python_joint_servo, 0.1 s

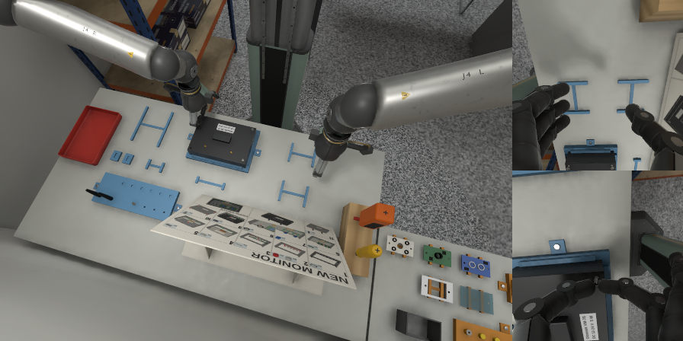R joints 68 37 -126 124 -56 -41 -10, 243 -178 58, -1 -1 -100, -100 0 1, 2, tips 0 -12 130, 23 89 140, 0 8 131, -23 88 139. L joints 85 47 -125 126 -60 -25 -23, 330 225 130, -1 0 -100, 99 -11 -1, 69, tips 0 44 145, 23 -43 147, 0 -43 147, -23 -43 147. Torso joints 924. Base. Camera 642 134 789, -33 -11 -94, -27 96 -2
right.servo_j([1.180, 0.654, -2.191, 2.169, -0.974, -0.709, -0.176])
right.gripper.move(0.002)
right.move_thumb(0.000, -0.012, 0.130)
right.move_index(0.023, 0.089, 0.140)
right.move_middle(0.000, 0.008, 0.131)
right.move_ring(-0.023, 0.088, 0.139)
left.servo_j([1.475, 0.826, -2.175, 2.207, -1.041, -0.433, -0.395])
left.gripper.move(0.069)
left.move_thumb(0.000, 0.044, 0.145)
left.move_index(0.023, -0.043, 0.147)
left.move_middle(0.000, -0.043, 0.147)
left.move_ring(-0.023, -0.043, 0.147)
torso.move(0.924)
base.move(0.000, 0.000, 0.000)

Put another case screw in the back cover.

right.servo_j([1.171, 0.653, -2.193, 2.156, -0.960, -0.712, -0.192])
right.gripper.move(0.000)
right.move_thumb(0.000, -0.009, 0.127)
right.move_index(0.023, 0.088, 0.140)
right.move_middle(0.000, 0.004, 0.129)
right.move_ring(-0.023, 0.089, 0.139)
